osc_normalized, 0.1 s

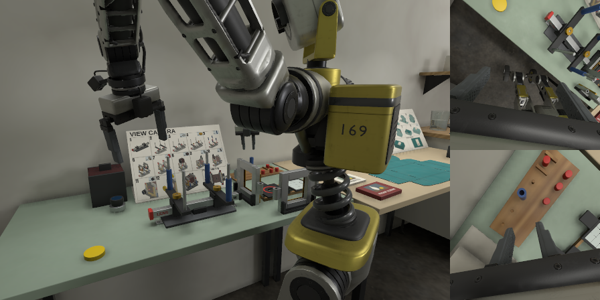R 479 -433 158, 7 -27 -96, -90 -42 5, 36. L 322 275 322, 13 -23 -97, -1 -97 23, 110. Base. Camera -161 613 450, 58 -78 -24, -80 -60 -1

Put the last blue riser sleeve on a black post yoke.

[0.029, -0.093, -0.065, -0.016, -0.029, -0.034, 0.35, 0.000, 0.000, 0.000, 0.000, 0.000, 0.000, -1.00, 0.000, 0.000, 0.000]
